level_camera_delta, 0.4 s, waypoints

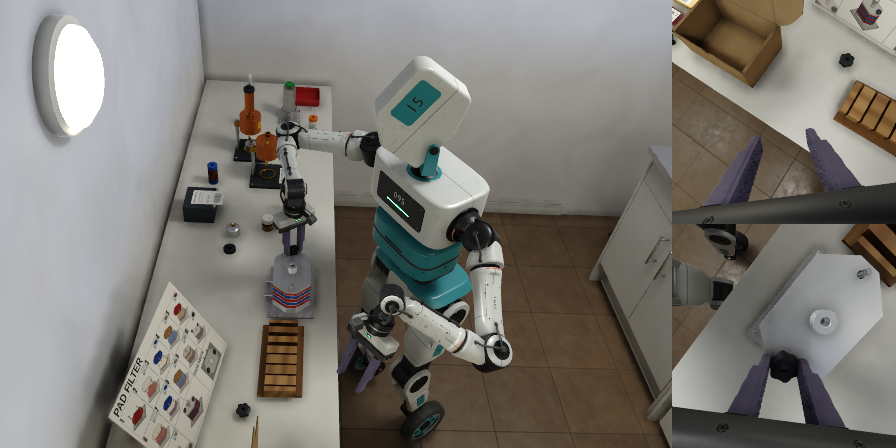R -39 1424 1405, 0 100 0, -84 0 -54, 37. L 137 1348 874, -31 91 -27, -67 0 74, 60. Base. Camera 1553, 5 68 73, 100 -7 0

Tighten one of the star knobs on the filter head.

R500501500500500500511 L500500500 B500500500
